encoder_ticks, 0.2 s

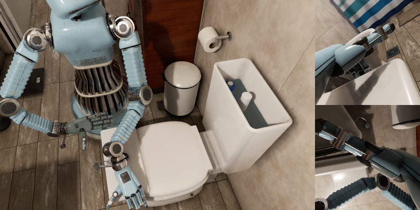R joints 58 51 -111 84 -131 -78 41, 424 -48 64, 71 34 61, -28 94 -20, 108, tips 123 35 39, 29 204 87, 4 218 91, -20 206 87, -43 176 76. L joints 62 16 -32 65 -17 -61 68, 780 74 4, 7 2 -100, -96 -28 -7, 0, tips 112 -93 55, 24 -101 125, 6 -111 125, -11 -116 122, -30 -152 106. Torso joints 86. Camera 1095 115 1083, -59 14 -80, 23 97 1
2710,2633,783,3001,555,1163,2512,108,123,35,39,29,204,87,4,218,91,-20,206,87,-43,176,76,2754,2228,1685,2782,1860,1356,2819,0,112,-93,55,24,-101,125,6,-111,125,-11,-116,122,-30,-152,106,86

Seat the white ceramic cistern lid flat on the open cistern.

2700,2596,788,2940,561,1154,2530,108,123,34,39,29,204,87,4,218,91,-20,207,87,-43,176,76,2747,2228,1667,2765,1849,1375,2849,0,112,-93,55,24,-101,125,6,-111,126,-11,-116,122,-28,-154,104,86
